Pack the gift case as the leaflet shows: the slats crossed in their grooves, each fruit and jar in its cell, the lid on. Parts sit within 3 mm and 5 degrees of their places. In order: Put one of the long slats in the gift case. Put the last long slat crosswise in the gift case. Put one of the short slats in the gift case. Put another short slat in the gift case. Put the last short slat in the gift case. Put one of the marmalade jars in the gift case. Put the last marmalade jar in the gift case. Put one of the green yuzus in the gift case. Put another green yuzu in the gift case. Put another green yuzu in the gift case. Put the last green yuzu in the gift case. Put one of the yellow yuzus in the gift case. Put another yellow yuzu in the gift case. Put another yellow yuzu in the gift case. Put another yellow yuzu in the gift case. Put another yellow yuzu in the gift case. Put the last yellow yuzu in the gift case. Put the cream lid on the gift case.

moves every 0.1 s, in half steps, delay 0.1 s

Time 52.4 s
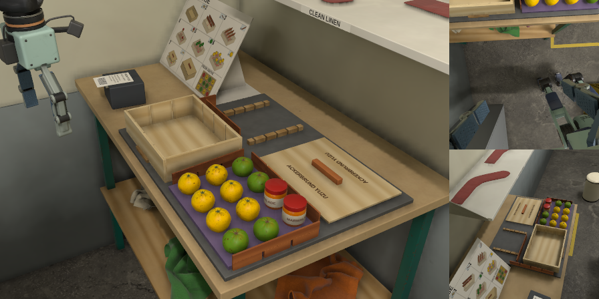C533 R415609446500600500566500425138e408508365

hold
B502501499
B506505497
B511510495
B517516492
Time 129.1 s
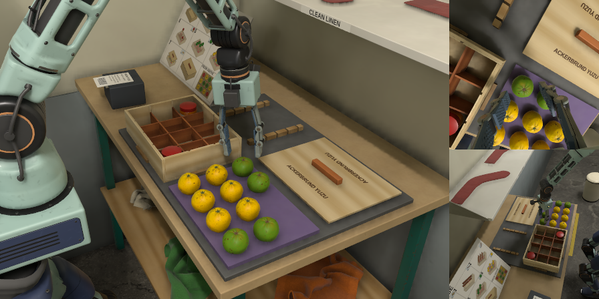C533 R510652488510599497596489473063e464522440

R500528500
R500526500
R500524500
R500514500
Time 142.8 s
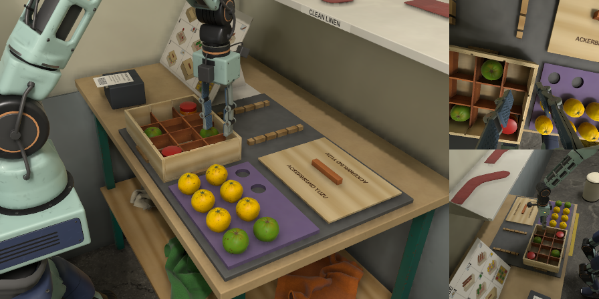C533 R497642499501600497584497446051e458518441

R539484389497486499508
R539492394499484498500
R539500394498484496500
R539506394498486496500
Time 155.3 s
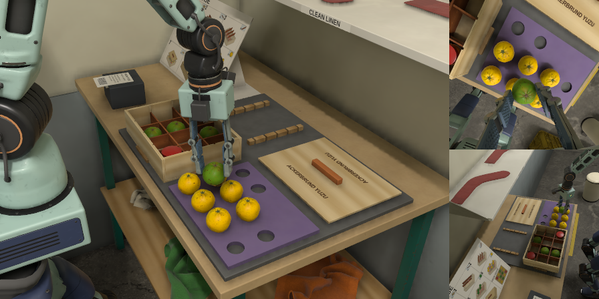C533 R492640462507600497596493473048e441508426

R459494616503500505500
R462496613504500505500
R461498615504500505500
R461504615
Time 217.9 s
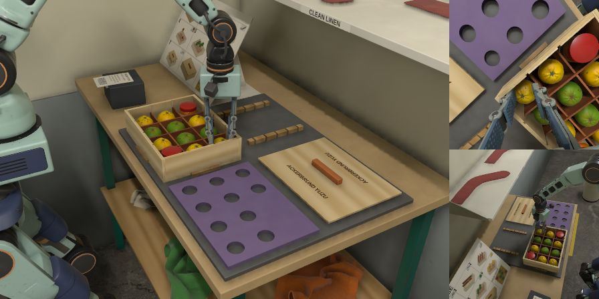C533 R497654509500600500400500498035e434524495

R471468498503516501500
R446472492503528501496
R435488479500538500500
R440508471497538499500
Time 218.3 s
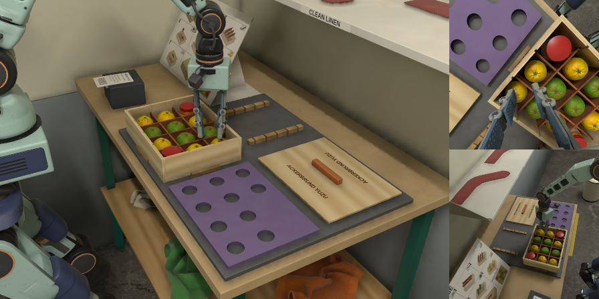C533 R487649507500600501402500518034e426518494

R460520477497528499500
R482522489498518501500
R496522497
R500520500
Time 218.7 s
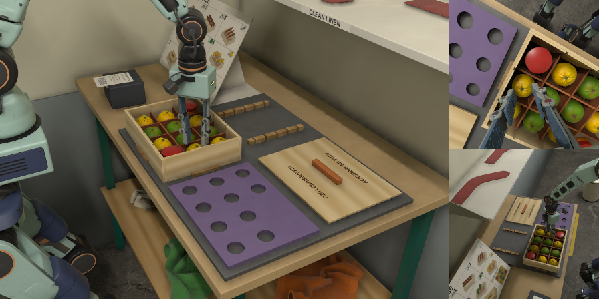C533 R481653503500600500405500533034e425517495

R502510499
R504504498
R504502498
R505502496
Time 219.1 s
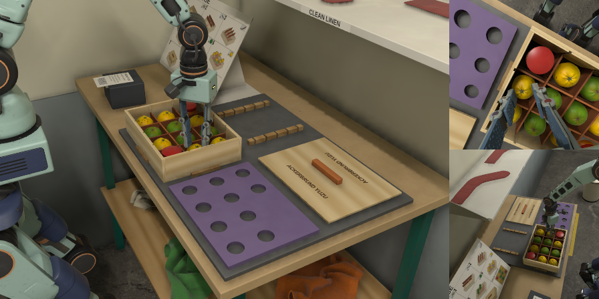C533 R482655503500600500405500532034e426518495

hold
hold
hold
R500480500500500500503
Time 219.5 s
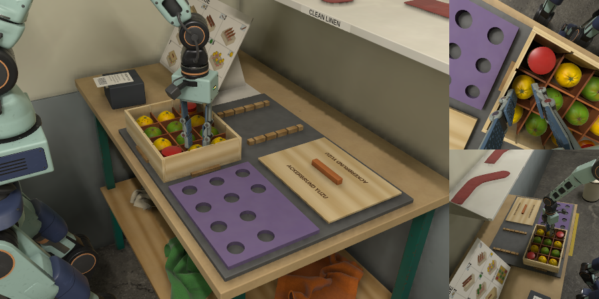C533 R482655503500600500405500532034e426518495

R502460499
R510456498494494496500
R524464495487488495500
R557474489482480495500
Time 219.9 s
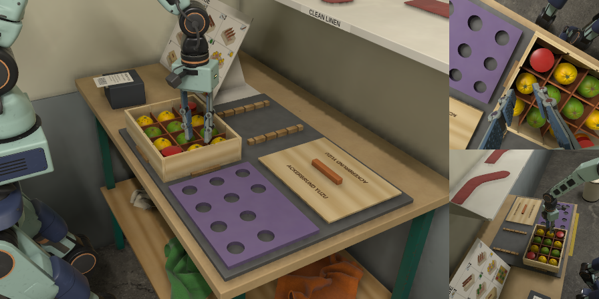C533 R485646502502600495404503528037e421516495

R587486479476472496500
R608504472472468491500
R614522471469468486497
R611540468468468478500e547556553
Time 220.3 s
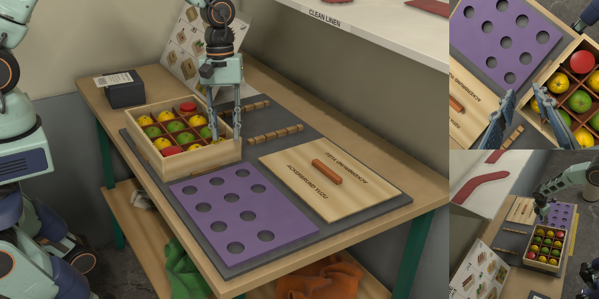C533 R507646496511597477401512504036e431524503

R605552469465468472500e536560563
R606554472466466474500
R611548477469466481500
R613528483477470498500
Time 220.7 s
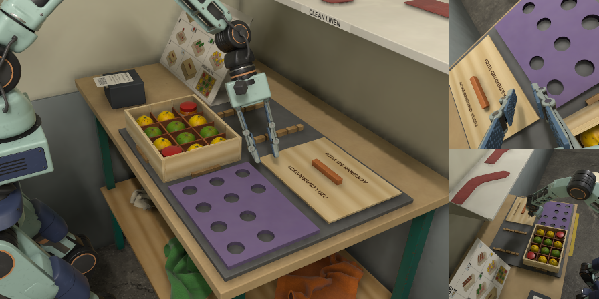C533 R530657490533585460406525476034e441540515

R613508487484474512500
R606496490491478519500
R594492494496480524500
R575494496498482523500
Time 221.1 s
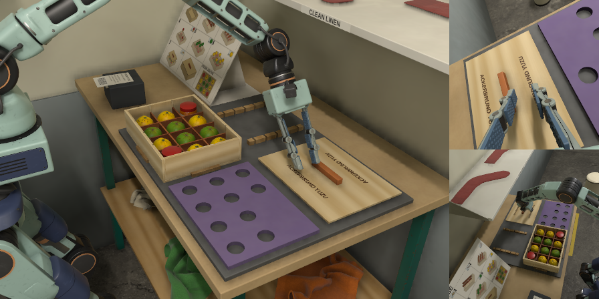C533 R553657488528586457409509459034e457557506

R558504497500484518500
R535506499501490511500
R515502500
hold
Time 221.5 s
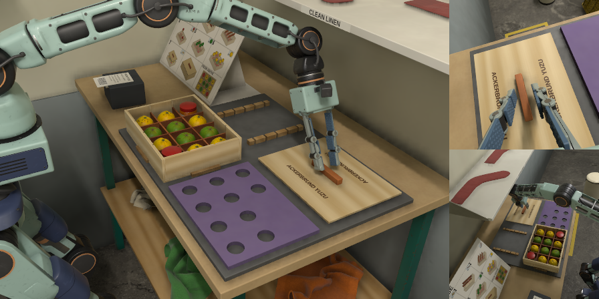C533 R561658488522589459412499452034e463570501

hold
hold
hold
R501510502
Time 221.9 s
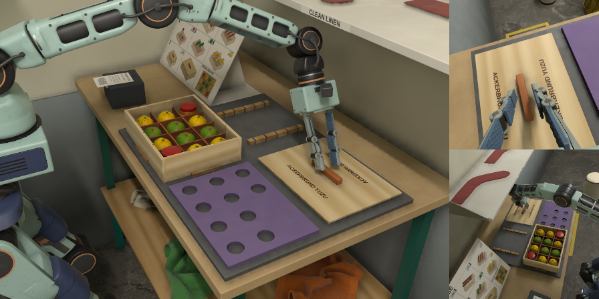C533 R561658488522588459412500452034e463570500

R503520505500498500500
R502524504
R501520502
R500514500
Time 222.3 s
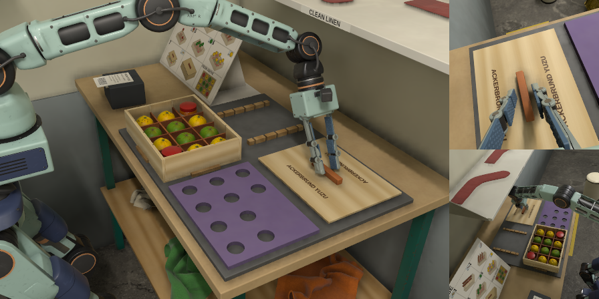C533 R561661489523588459413500451034e464572501

hold
hold
R502500499500500500473
hold
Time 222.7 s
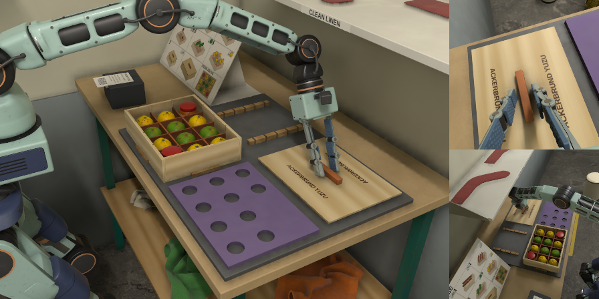C533 R562662489523588459413500451034e464573501

hold
hold
R500500500
hold
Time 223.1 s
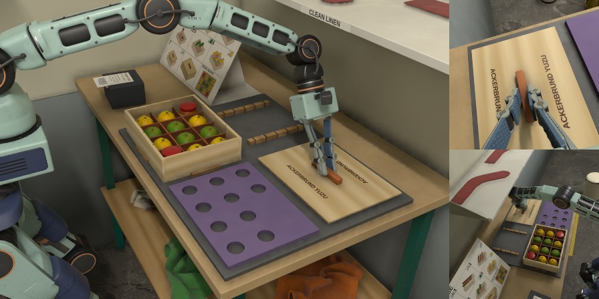C533 R562663489523588459413500451016e464573501

hold
hold
R497486499
R494474496499500498500
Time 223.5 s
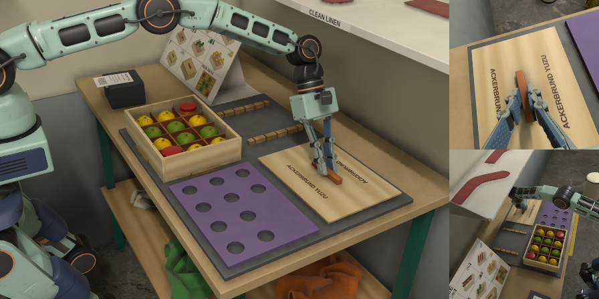C533 R561662488523588459413500451015e464572501

R476468482497500495500
R455472466496500491500
R432472454495498489500
R418474452496500491500
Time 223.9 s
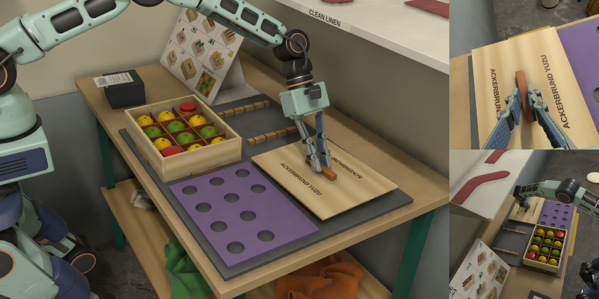C533 R555656483528586457413504450015e459560503

R410474458
R410468469500502504500e447422491
R411456489503502512500e451428474
R415448507508504518500e453436467
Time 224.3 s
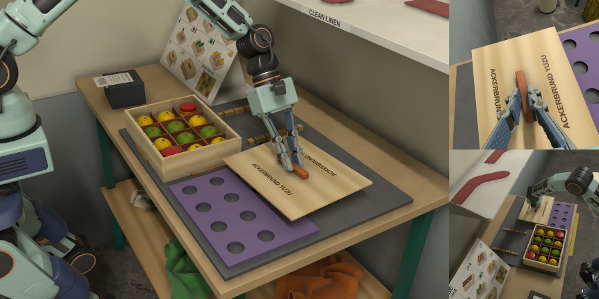C533 R533648475529586458413505450015e443535502

R422444527511506524500e462450467
R427444543511506528500
R431450556511506528500
R434456566511504524500
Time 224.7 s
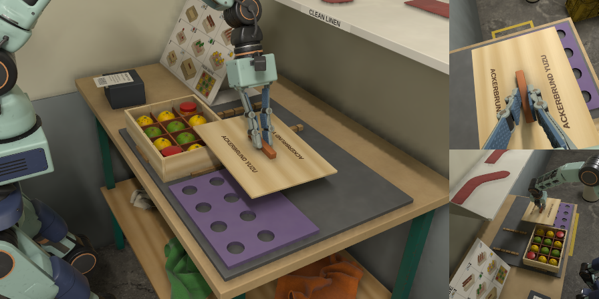C533 R519637482514592464412495453015e437527497

R432464572509504520500
R428474573507504515500
R427486571505502506500
R426496572503500501500
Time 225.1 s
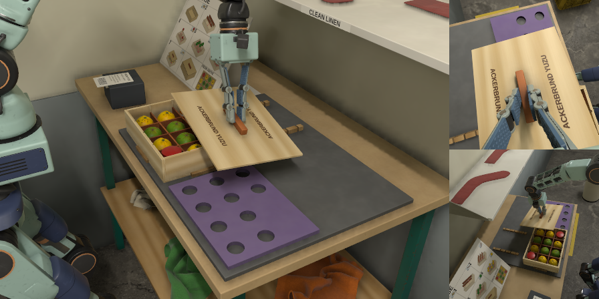C533 R504631497503595469412488455015e430522498

R424504569500500496500
R423512567496500491500
R424518564496498486500
R426522563495498485500
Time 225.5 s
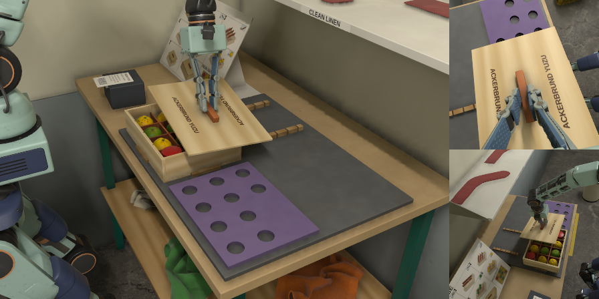C533 R485633514510594468411494454015e416515503

R428528558495498485500
R431534554494498483500
R448532540496498486500
R465528525498498492500
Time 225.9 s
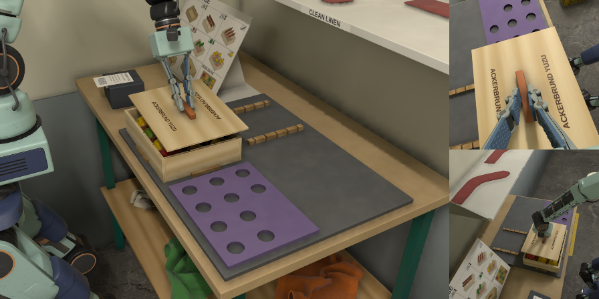C533 R472639524522591464412503453015e409515509

R485518511
R496504502500500500500
R500498500
hold
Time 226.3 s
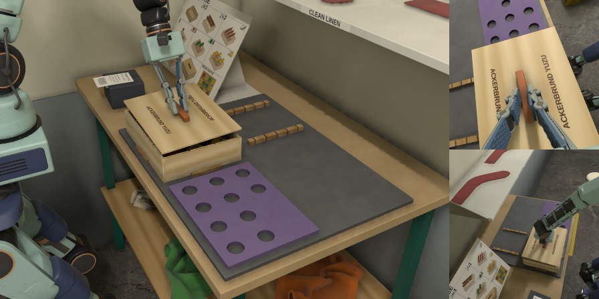C533 R469642526524590464412504452015e407516512

R500502500
R500510500
R503516501e512506507
R502512499e511504504
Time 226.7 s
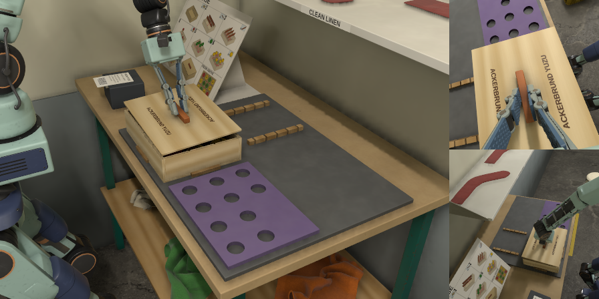C533 R469644527524590464412504453015e408516513

R501506497e505502502
R502502495499500498500e500502500
R504502494
R503504496499500498500
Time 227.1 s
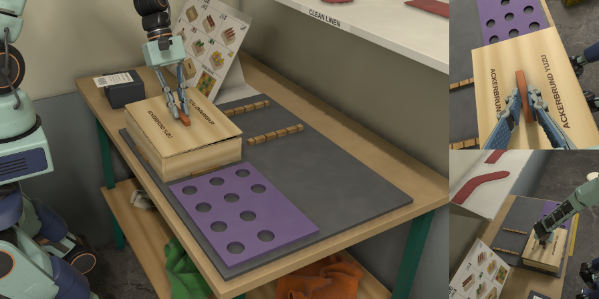C533 R470645525524590463412504453015e409517513

R500506500496500497500
R494506501
R488502499
R491504500499500503500
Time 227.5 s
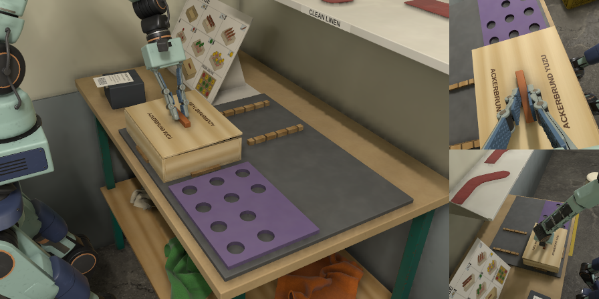C533 R469646525526588461412504452015e408518515

R497506504498500505500
R500508504498500505500
R503504505499500503500
hold
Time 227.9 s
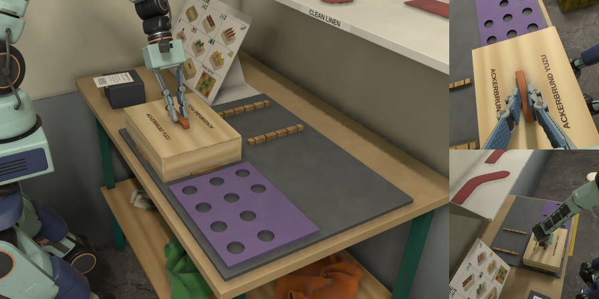C533 R469647525523588459412501452015e410519516

hold
R500502504
hold
R500500500
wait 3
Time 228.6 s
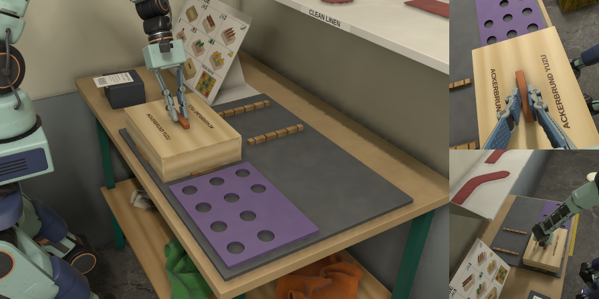C533 R469647525523588459412501452015e410519516

R500500500500500500515
hold
hold
hold
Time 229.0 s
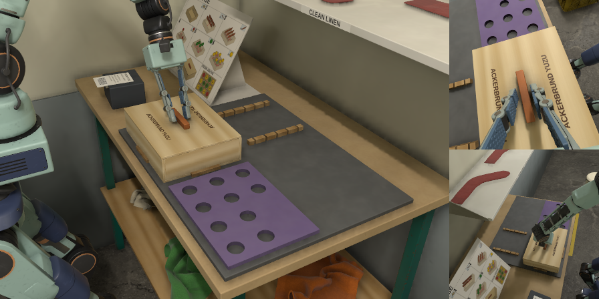C533 R469647525523588459412501452030e410519516

R500500500500500500510
R501486502
R499468503
R489446496506500504500
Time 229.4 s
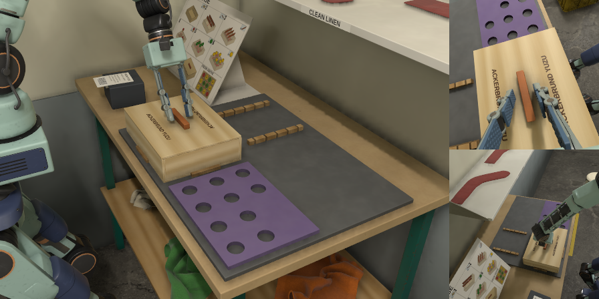C533 R469644526523588459412501452040e409518514

R477430489513500509500
R460420477521500512500
R445416468524502513500
R451430470519502513500
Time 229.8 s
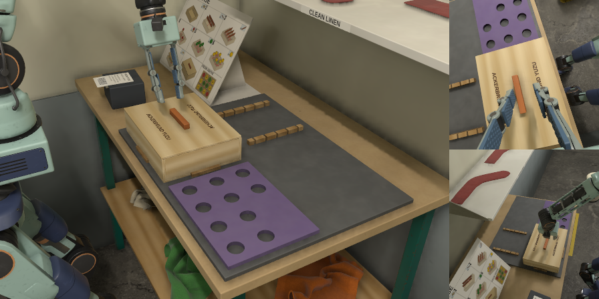C533 R461627521516595473412501453040e398507494

R467452480513500509500
R483476492507500506500
hold
R500500500
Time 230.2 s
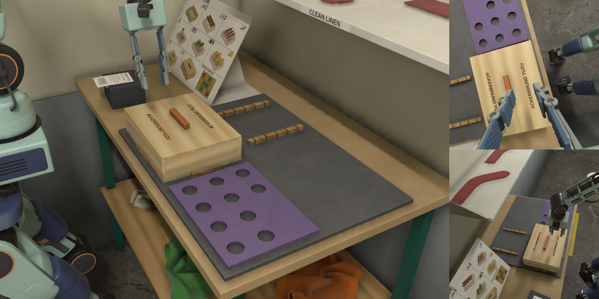C533 R456620519512597480412501452040e391505486

hold
hold
hold
hold
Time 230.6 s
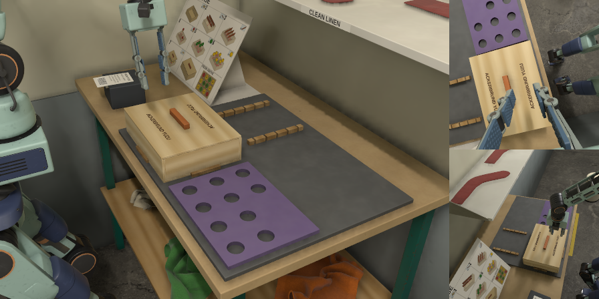C533 R456620519512597479412500453040e391505486

hold
hold
hold
hold
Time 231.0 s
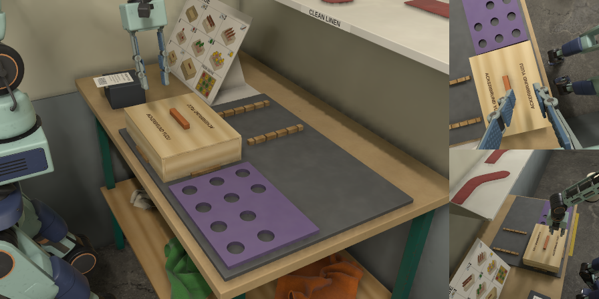C533 R456620519512597479412500453040e391505486

hold
hold
hold
hold
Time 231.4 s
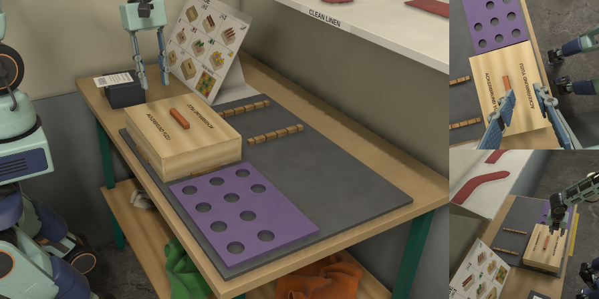C533 R456620519512597479412500453040e391505486

done
